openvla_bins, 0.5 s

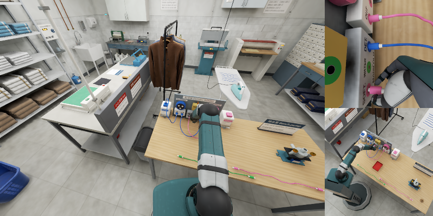R 288 91 1126, -28 -25 93, 54 76 36, 12, tips 7 28 123, 15 64 125, 7 45 63. Base. Camera 1726, 0 -72 -69

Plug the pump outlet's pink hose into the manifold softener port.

123 139 119 147 131 132 39 131 130 128 128 127 128 127 127 135 128 128 128
